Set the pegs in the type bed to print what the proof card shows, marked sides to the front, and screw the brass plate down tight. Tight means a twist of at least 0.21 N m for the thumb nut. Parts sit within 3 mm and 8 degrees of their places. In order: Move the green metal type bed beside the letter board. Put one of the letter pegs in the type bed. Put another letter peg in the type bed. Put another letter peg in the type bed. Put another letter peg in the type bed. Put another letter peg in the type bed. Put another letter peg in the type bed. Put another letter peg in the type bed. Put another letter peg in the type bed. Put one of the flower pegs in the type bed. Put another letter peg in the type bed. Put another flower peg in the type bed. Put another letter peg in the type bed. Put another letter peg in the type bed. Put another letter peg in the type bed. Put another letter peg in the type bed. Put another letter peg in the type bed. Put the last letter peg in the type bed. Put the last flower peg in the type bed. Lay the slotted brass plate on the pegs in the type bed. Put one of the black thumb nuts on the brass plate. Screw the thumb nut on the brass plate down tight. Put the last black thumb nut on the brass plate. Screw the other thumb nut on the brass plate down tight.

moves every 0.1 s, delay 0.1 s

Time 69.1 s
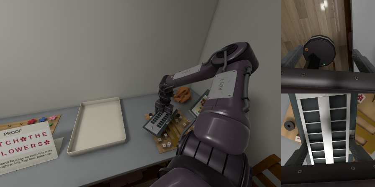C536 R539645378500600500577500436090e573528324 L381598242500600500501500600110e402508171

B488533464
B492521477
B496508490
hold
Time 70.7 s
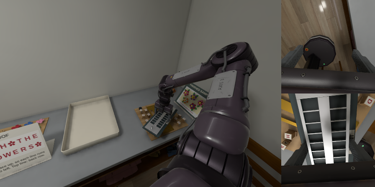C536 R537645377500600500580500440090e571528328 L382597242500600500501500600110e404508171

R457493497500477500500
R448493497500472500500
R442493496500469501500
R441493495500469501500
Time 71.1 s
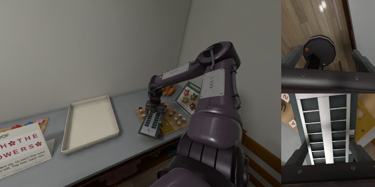C536 R518645377501600500597499475090e557527335 L382598242500600500501500600110e404508171

R442493495501469501500
R445493495501471501500
R453495496500475501500
R463498497500481500500e466506504
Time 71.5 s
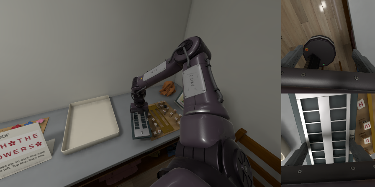C536 R494645376500600500598500522090e537525338 L382598242500600500501500600110e405508171

R478499498501489500500e480509504
R490497498501495501500e490505502
Re494502501
hold
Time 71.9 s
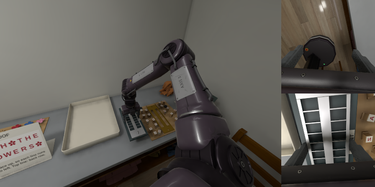C536 R485647375500600500593500537090e533527339 L382597242500600500501500600110e405508171

hold
hold
R498497499501499500500
R496500500
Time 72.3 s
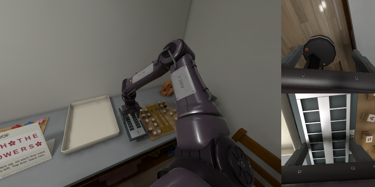C536 R485647376500600500593500537090e532528339 L382597242500600500501500600110e405508171

R496500500500499500500
R496500499500499500500
R498505498
R499510498
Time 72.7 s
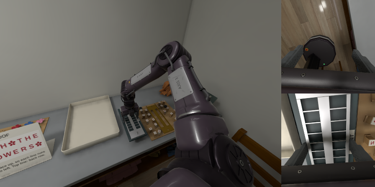C536 R483650376500600500592500539090e529530340 L382597242500600500501500600110e405508171

R501514499
R500513499
R500511498
R500509498
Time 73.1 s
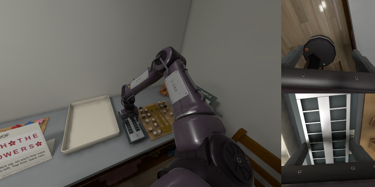C536 R483658376500600500592500539090e527534341 L382597242500600500501500600110e405508171

R500506498
R501503498
R500500499
R500499498e490504500
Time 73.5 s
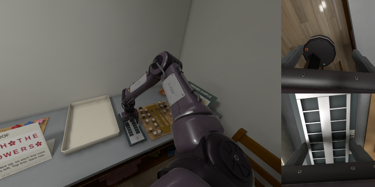C536 R483664376500600500592500539090e525538342 L382597242500600500501500600110e405508171

R500497498e488501499
R501497498e488499498
Re490501499
hold
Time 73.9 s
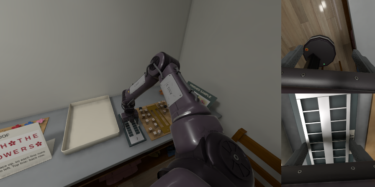C536 R483665376500600500592500539090e523537342 L382597242500600500501500600110e405508171

hold
hold
R500494499
hold
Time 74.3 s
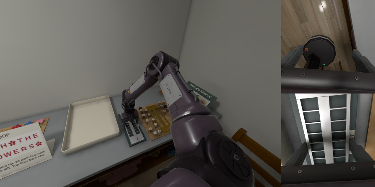C536 R483665376500600500592500539090e522537342 L382597242500600500501500600110e405508171

hold
hold
R500499498500500500516
hold
hold
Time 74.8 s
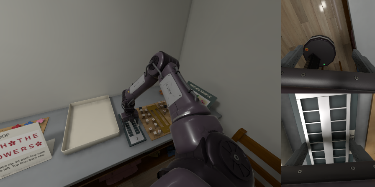C536 R483665377500600500592500539090e522537342 L382597242500600500501500600110e405508171

hold
hold
hold
R502499499
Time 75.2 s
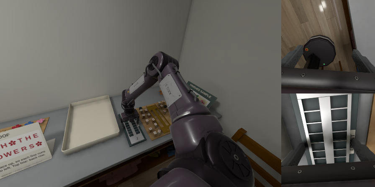C536 R482665377500600500592500539106e522537342 L382598242500600500501500600110e405508172

R502495499
R501488498500500500460e508499501
R500474499500498500460e512490499
R498460500500496500460e509479494
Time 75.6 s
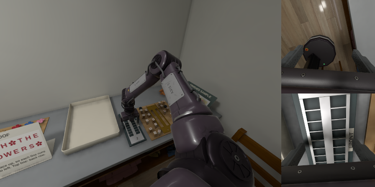C536 R483659377500600500592500540106e526535342 L382598242500600500501500600110e405508171

R491463503500489500500e501484494
R483476506500481499500e491498498
R477489509500475499460e482507500
R476497510500474500460e476510500
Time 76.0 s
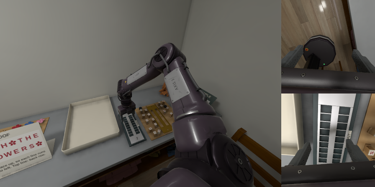C535 R477648379500600500581500558071e526531341 L382597242500600500501500600110e404508172

R482499508500480500464e481509500
R490498504500488500500e489507500
hold
R501499499501499500500
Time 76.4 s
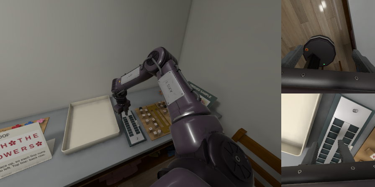C536 R471648382500600500564500577029e520533340 L382597242500600500501500600110e405508171

hold
hold
hold
R500499499
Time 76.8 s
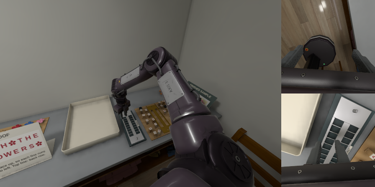C536 R470648382500600501564499577029e520533340 L382597242500600500501500600110e405508172

hold
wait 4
R502500500
hold
hold
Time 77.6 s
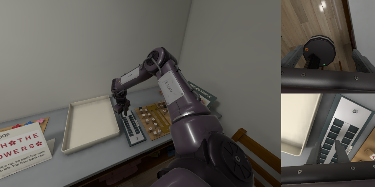C536 R471648382500600501564499577029e520533340 L382597242500600500501500600110e405508172

hold
B501500498
B504499488
B508498473
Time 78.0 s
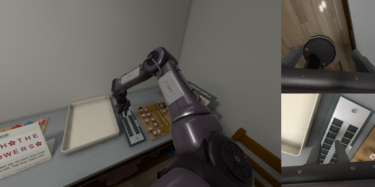C535 R471648383500600501564499577029e520534341 L382597242500600500501500600110e405508172

B512497457
B516497445
B519496436
B521495431
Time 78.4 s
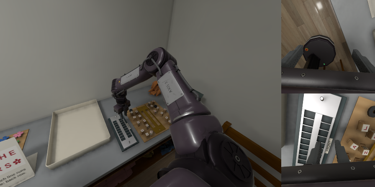C535 R471648383501600501564499577029e519534341 L382598242500600500501500600110e405508172

B521495431
B520495435
B517496442
B514497452
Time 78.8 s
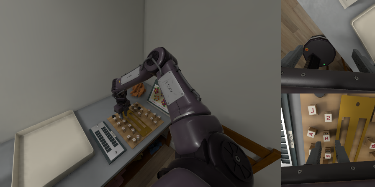C536 R471648382500600500564499577029e520533340 L382597242500600500501500600110e405508171

B510498465
B506498482
hold
hold
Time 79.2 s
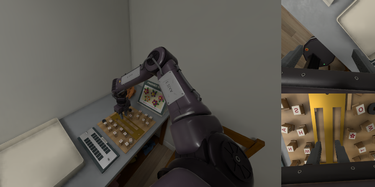C536 R471648382500600500564500577029e520533340 L382597242500600500501500600110e405508171

R500498498500500500500
hold
hold
hold
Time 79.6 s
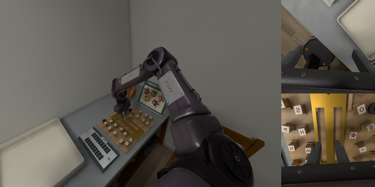C536 R471648382500600500564500577029e520534341 L382597242500600500501500600110e405508172

hold
R501499499
hold
hold
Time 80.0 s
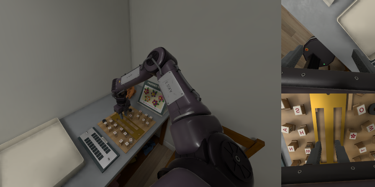C536 R471648382500600500564500577029e520534340 L382597242500600500501500600110e405508172

R499494500500498500500
R496486501500494500500
R489471504500487500500e492492495
R483458508500480500500e493496497
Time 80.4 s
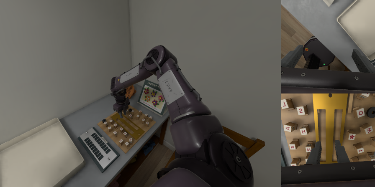C536 R468641384500600500555500583029e519531339 L382597242500600500501500600110e405508171

R480452510500476500500e492504500
R481451510500476500500e489512502
R486453506500482500500e488514502
R493456502500490500500e489511501
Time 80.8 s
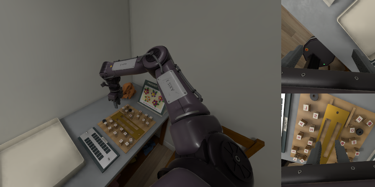C536 R460620388499600501525500597029e517533340 L382598242500600500501500600110e405508172

R499468500500495500500e490506500
R502482498e492502499
R502492498e493501499
hold
